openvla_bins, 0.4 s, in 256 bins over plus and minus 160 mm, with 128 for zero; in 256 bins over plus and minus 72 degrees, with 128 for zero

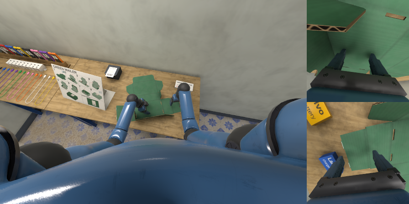R 192 9 930, -4 45 89, -98 14 -11, 86. L -49 57 930, 41 33 85, -18 -88 43, 71. Base. Camera 879, 0 -44 -90

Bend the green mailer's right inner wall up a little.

128 130 136 128 128 127 234 128 128 128 128 128 128 195 128 128 128
